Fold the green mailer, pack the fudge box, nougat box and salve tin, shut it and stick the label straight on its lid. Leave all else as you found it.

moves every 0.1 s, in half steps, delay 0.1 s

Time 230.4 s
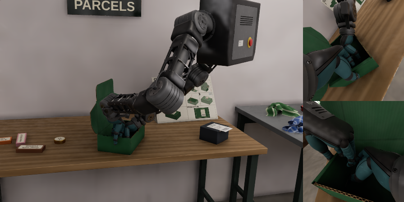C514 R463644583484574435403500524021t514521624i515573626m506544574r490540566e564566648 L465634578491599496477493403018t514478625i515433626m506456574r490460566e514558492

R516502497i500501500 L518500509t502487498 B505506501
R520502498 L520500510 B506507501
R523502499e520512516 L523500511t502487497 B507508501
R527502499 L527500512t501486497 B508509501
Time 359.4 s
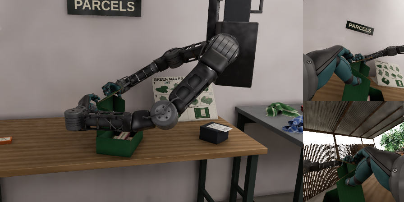C514 R455592622520539410432440458063t516507624i524585625m506586626r490541566e536548693 L445592577553539575547560435063t516493624i524414625m506415625r490460566e516582511

R547514489508500535500t499501500 L549514490508500535500
R546514491508500535500 L546516491508500535500t499499500i500501500
R546518491508498535500e527504529 L546520491508500535500t499500500
R543522490508498535500e525508523 L544522494508502535500t500496500i499504500m500503500r500500499
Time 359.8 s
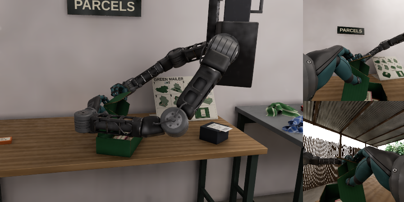C514 R464595621509547412449427455063t515508624i524586625m506586626r490541566e542549701 L454595575542547577530573439063t516492625i524413625m506415625r490460566e525587506

R541524491508500535500t499501500e524510522 L542526494508502535500t500494500i499505500m500504500r500500497
R539528491508500535500e525516519 L540528493508500535500
R537530492508500535500e521520514 L540532493508500535500i500505500r500500497
R535534492508500535500i500498500e521520512 L536536494506502536500t500497500r500500497
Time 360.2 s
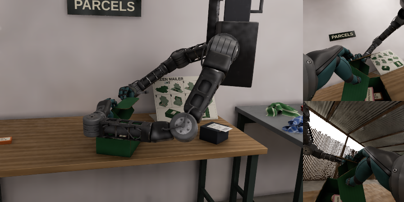C514 R472600619497553415469419451063t515508624i524587625m506586626r490541566e547551706 L463600574529552580510582443059t516490625i524413625m506418625r490460564e534591504

R534536493508500535500i500497500 L534538495506502536500t500499500i499504501
R530536494508498535500 L530538496506500536500t500500499i499503500m500499500r500499498
R528538495508500535500i499496500 L528540497508500535500t499501499
R525540494508500535500 L527542498508500535500r499499501
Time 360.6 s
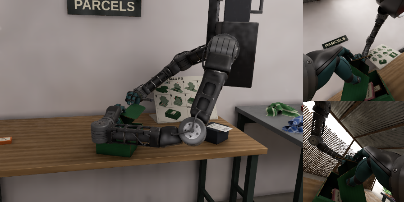C514 R479607618483554418491416447063t515508624i525587625m506586626r490541566e552555709 L469607572515554583488584447059t516490625i524413625m506418625r490460561e541595503

R522540495509500533500i499496500 L523542499505500534500t500501500i499503500m500499500
R514524497505500522500t500502501 L515528499503500522500r500500502
R504510499i499496500 Lr500501502
Ri499496500 Lm500499500
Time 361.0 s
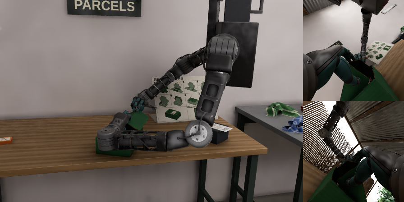C514 R483614617471553420509418443063t514507624i524586625m506586626r490541566e555560709 L474614571503552585470582451062t515492624i524414625m506417625r490459562e547597504

Rt501501500i499497500m500499500 Li500501500
Rt501505499i499496500m500497499r500500499 Lr500500501
R498496501499500498500t501506499m500496499r500500498 L498498501499500498500
R489482506497500486500i500495500r500500497 L489482497497500486500
R481466513494500475500t501506500i500494500m500496500r500500497 L480464496496500474500r500500501
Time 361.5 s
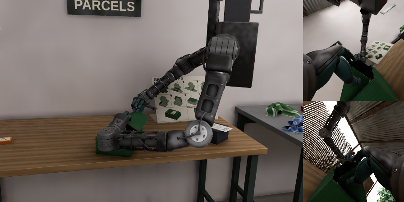C514 R483614617471552420509418443060t514509624i524586625m506583625r490541565e555560709 L473614572504552585470582451063t515492624i524413625m506416625r490460564e546597504

R476458516494500468500t500506500i500493500r500500497 L470454493494500468500
R475456521494500468500m500497500r500500497 L470454491493500466500
R477456527494500470500t499502500 L467454484494500468500e465478484
R478456535495500472500r500501499 L465454476494500470500m500498500r500500501
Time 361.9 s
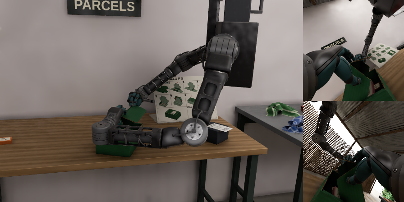C514 R479606620482554418492416446052t515514624i524583625m506579625r490541561e553555710 L469606570515554583487584447062t515492624i524414625m506416625r490460565e541594503

R476456542495500472500t501497500i500501500m500502500 L459452465491500472500
R476456548499500473500t501493500i500506500m500507501r500500506 L458454457487500475500t500494500i500506500m500505500
R483458558509500476500 L455462447480500484500m500505500
R493474542510500484500t500496500i500504500r500499505 L470478461482500491500m500505500
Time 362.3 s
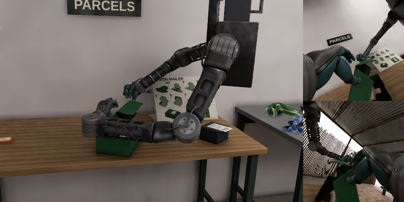C514 R475597628493555417476418448054t515512624i524581625m506581625r490541561e552548712 L461597563526555579504581442060t515491624i524416625m506415625r490460566e533589499

R500490519 Lt499496500i500505500m500505500
Lt499496500i500505500m500505500
Lt500496500i500505500m500505500
Lt500496500i500504500m500505500
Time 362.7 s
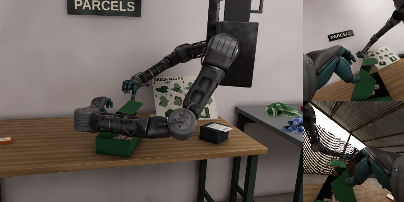C514 R474594634497559419470422444062t515508624i524585625m506585626r490540566e553543715 L458594558529560574507576436047t515485624i524423625m506423625r490460566e530585496

Lt500496500i500504500m500505500
Lt500496500i500504500m500505500
R505494503505506496500t500506500i500495500m500495500 L491500499496494499500t500496500i500504500m500505500
R514470510517524488500 L459502497481478500500t500496500i500504500m500505500
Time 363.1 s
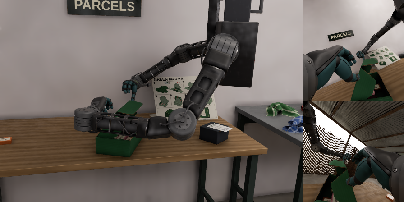C514 R474594634497559419470422445062t515508624i524585625m506585626r490540566e553543715 L458594558529560574507576436037t515480624i524428625m506429625r490460566e530585496

R525450511528542482500t500506500i500495500m500495500 L433506501470462499500t500496500i500504500m500505500
R532450494528552482500t500501500i500499500m500498500 L430512517471454501500t500496500i500504500m500505500
R532460468525554485500t500510499i499495500m500494499r500500499 L437522532475454502500t500496500i500504500m500505500
R527468453524554484500t500501500i500499500m500498499r500500499 L443530544477454501500t500496500i500504500m500505500
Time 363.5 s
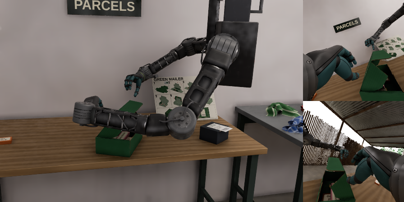C514 R478587635485572432448435444051t515514624i524580625m506580626r490540566e565532725 L446596559513572568523565427027t515476624i524433625m506435625r490460566e529583494

R517472448522552478500t501512498i500493499m500493498r500500498 L449532555476454497500t500496500i500504500m500505500
R504478448520550470500t500498500i501500500m500501500r500500501 L460534570479460492500t500495500i500504500m500505500
R490486444518546465500m500501501r500500501 L472536581480466485500t500495500i500504500m500505500
R477492442514540460500 L485536587483474480500t500495500i500504500m500505500
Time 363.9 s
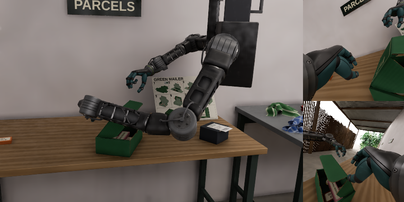C514 R481581626475584452421454460037t516522623i524575625m506575624r490540565e567526726 L435603569496582557547552428016t515471624i524438625m506441625r490460566e530585496

R467498444512536454500i500501500 L496534590484480478500t500495500i500504500m500505500
R462504443509536451500 L502536590486482477500t500495500i500505500m500505500
R462508443508532453500 L504538587488484477500t500495500i500505500m500504500
R470524447506526460500 L504538587488484477500t500495500i500505500
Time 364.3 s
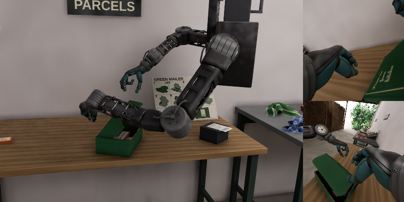C514 R476581614493593465403485481045t515517624i524577625m506577625r490540566e548515713 L434610587501589546565534432005t515465624i524443625m506447625r490460566e524585503

R479530456505520471500 L504536587487484475500t500495500i500505500
R492524475503510484500 L504536587487484475500t500495500
L502534577489486478500t500494498i499503499m500503499
R501500502500500500500 L501520546t502481492i497509496m499509495r500500498
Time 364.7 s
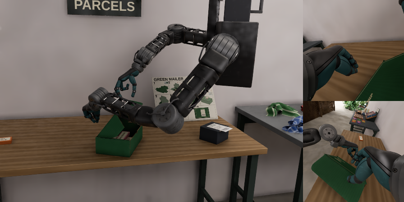C514 R472586605509594468400508495045t515517624i524577625m506577625r490540566e536513699 L435618605513591539577516438000t515460625i524448626m506449625r490460566e518586516

R500500500 L501506515497498497500t503471486i496514494m499514492r500500497
Lt502481492i498509496m499509495
Lt501491497i499505498m501504498r500500497
R501502502 L503504501t500501500i499501500m501499501r500500497
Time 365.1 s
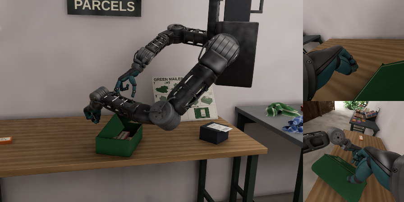C514 R472586605509594468400508495045t515517624i524577625m506577625r490540566e536513699 L435621610517592537579509440000t515454623i524449625m505452624r490460563e516585522

R504512499501500504500 L506520500t499501500i499501500
R506522494502500506500 L510536499t499500499r500499497
R508528493502500506500 L513544500500498500500r500499499
R507526496501500504500 L513542500
